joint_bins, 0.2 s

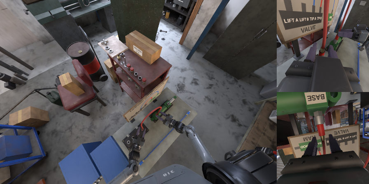R joints -27 12 15 76 -48 23 -15, 328 -259 155, 81 52 -27, -54 84 0, 40. L joints -6 13 -81 65 48 21 25, 255 -68 155, 79 -60 -15, -61 -80 0, 40. Torso joints 756. Base. Camera 218 -20 1027, 40 -14 -90, -33 -95 0

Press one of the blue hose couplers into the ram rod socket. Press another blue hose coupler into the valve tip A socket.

122 130 134 132 122 128 125 110 124 136 124 140 130 123 123 109 128 128 128 128
